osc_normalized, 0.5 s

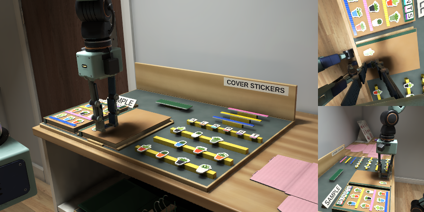R 399 147 63, 0 0 -100, 99 11 0, 32. Camera -84 -603 400, 63 71 -33, 73 -68 -6

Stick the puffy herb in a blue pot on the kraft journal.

[-0.001, 0.002, -0.062, -0.001, 0.002, -0.013, 0.58]
